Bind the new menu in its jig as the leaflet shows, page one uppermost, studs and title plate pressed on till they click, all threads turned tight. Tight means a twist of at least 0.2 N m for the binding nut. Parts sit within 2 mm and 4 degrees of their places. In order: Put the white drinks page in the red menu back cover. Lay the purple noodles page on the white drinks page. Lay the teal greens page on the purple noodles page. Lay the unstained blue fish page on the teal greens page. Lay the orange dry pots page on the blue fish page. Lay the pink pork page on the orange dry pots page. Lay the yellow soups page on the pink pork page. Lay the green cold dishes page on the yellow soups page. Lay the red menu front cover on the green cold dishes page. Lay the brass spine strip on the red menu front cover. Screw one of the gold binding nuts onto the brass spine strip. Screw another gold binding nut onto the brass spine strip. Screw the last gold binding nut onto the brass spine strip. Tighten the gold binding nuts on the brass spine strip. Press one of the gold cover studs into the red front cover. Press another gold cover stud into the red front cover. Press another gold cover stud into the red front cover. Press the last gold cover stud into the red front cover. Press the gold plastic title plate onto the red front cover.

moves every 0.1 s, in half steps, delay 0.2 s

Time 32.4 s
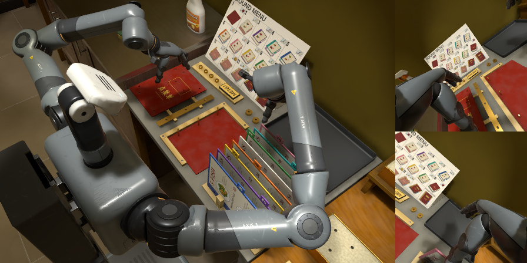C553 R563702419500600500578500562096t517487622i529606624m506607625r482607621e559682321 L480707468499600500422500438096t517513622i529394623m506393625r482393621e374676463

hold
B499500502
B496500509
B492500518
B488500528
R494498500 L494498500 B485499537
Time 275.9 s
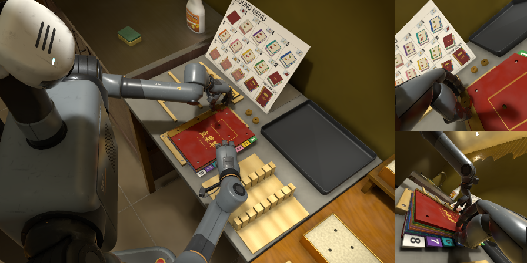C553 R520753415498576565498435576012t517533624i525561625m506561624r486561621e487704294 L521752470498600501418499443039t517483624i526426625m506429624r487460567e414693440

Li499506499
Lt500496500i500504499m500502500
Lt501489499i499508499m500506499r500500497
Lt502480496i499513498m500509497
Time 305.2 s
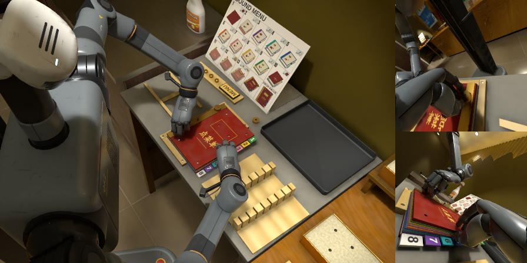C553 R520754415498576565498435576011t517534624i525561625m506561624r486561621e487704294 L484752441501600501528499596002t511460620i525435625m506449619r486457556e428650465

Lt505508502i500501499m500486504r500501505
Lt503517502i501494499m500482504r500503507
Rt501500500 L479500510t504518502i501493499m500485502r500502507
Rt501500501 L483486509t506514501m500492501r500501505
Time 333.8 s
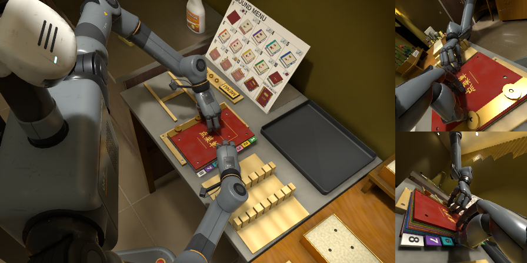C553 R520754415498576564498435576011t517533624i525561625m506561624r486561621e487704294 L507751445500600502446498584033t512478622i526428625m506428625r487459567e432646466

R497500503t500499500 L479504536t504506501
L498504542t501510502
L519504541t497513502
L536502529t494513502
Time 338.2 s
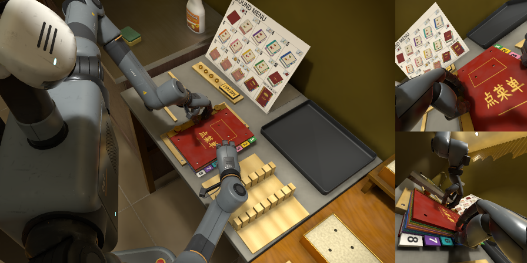C553 R520754415498576565498435576012t517533624i525561625m506561624r486561621e486704294 L502751453499600500423499437026t521471622i526427625m506429624r487459567e421644465

R499500501t500500499 L493504504i500504500m500503500
L493506501t498491498i500502499m500502498r500500498
R500500500t501501499 L496506501t501476493i500507497m500506496r500500497
R500500500 Lt503464486i499515495m500514494r500500497
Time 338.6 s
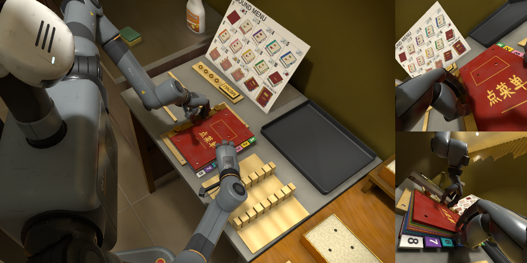C553 R520753415498576564497435576013t516532624i525561625m506561624r486561621e487704294 L501751454499600501423500436026t518476623i525433625m506434625r487459567e420644465

Rt502501500 L500504506t504465484i499514495m500513494r500500497
R501502501 Lt504465484i499517495m500516494r500500497
Lt504465484r500500497
Rt501502500 Lr500500497
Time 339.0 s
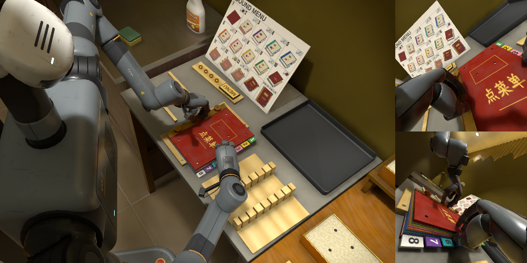C553 R520753415498576565497435576013t516532623i525561625m506561624r486561621e487704294 L500752454498600501423499436017t518469622i525435623m506436623r487459563e420644465

Lt504464483r500500497
hold
Li499513495m500516493r500499498
R500500503
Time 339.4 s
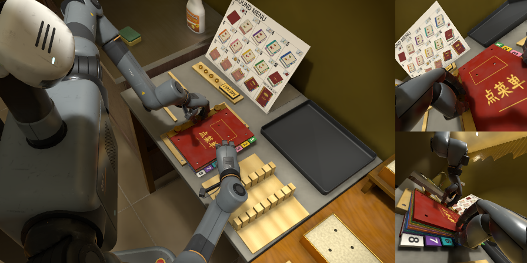C553 R520754415498576565498435576012t517533623i525561625m506561624r486561621e487704294 L501752454498600501423499436016t518469623i525438624m506436623r487459559e420644465

L497504509
Lr500499499
hold
L500504508501506501500
Rt500500501 L503502508500546500500
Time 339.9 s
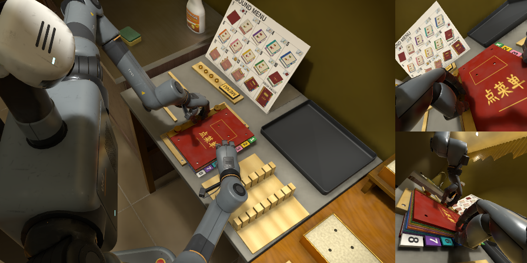C553 R520753415498576565498435576012t517533623i525561625m506561624r486561621e487704294 L501752454498600501423499436015t518469623i525438623m506436623r487458557e420644465

L501502507500582500500
L499502507501564501500
Rt500501500
L500502508500504500500
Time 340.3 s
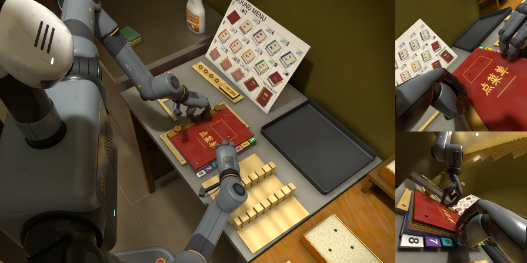C553 R520753415498576565498435576012t517532624i525561625m506561624r486561621e487704294 L500752453498600501405499469015t519469623i525438623m506437623r486458557e420639465

Rt500501499
hold
hold
Rt501501499 L504502504501548499500
L503502506501588499500
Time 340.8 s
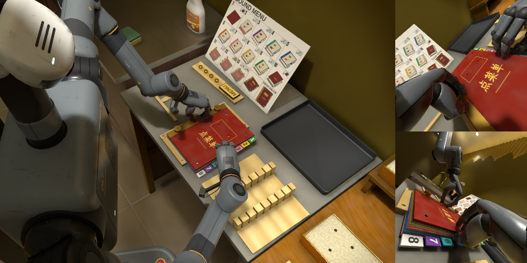C553 R520753415498576565498435576012t517533624i525561625m506561624r486561621e487704294 L500752453498600501404498473015t519469622i525438623m506436623r486458557e420638465

L497502509501566501500
Rt501501500
L503502506500504500500t501467484m500517492
hold
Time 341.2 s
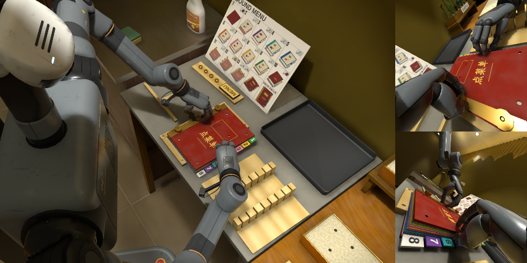C553 R520753415498576564498436576012t516532623i525561625m506561624r486561621e487704294 L500752453499600501401499514015t519468622i525438623m506436623r486458557e415643464

L501502507
hold
Rt501502500 L501502507501508501500
L501502507501548501500
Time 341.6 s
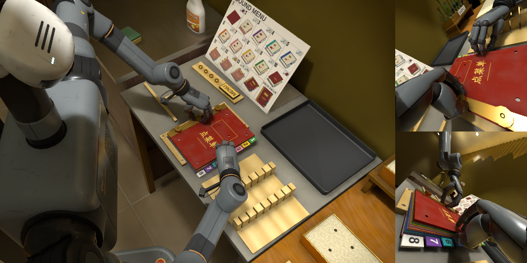C553 R520753415498576565498435576012t517532623i525561625m506561624r486561621e487704294 L500752453499600501401499516015t519468622i525438623m506436623r486458557e414643463

L500502508501582499500
L500502508500562497500
L501502507500524500500
hold
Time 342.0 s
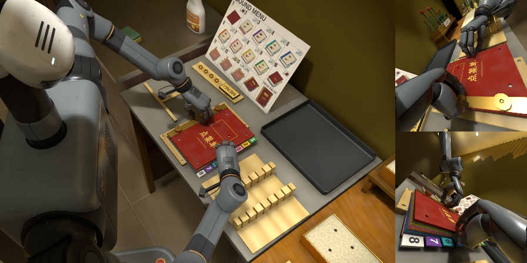C553 R520753415498576565498435576012t517532624i525561625m506561624r486561621e487704294 L500752454499600502411498546015t519468622i525438623m506436623r486458557e413649463

hold
hold
L503502506501546499500t500467484
L501502507501586499500
